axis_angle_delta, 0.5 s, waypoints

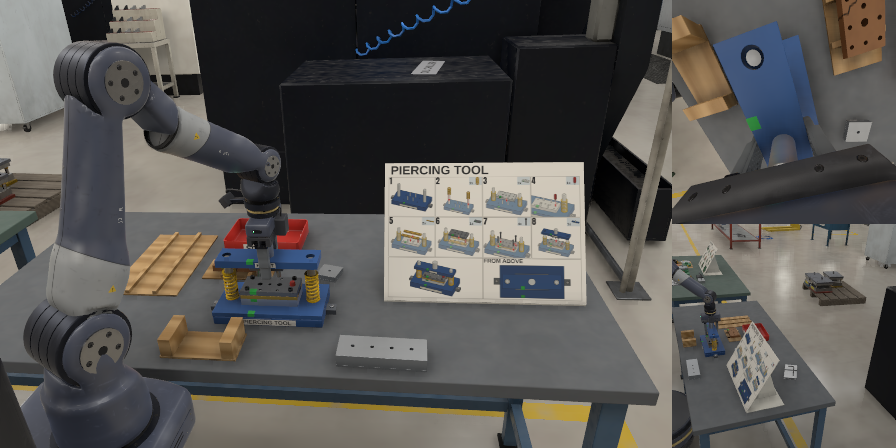R 417 -185 110, 1 0 -100, 100 1 1, 54. Base. Camera -494 -471 650, 89 14 -43, 13 -99 -4

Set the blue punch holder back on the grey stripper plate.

position: -0.1 0.1 -2.5; rotation: 0.40 0.49 -0.77 0.2; gripper: 7.2
base: 0.0 0.0 0.0
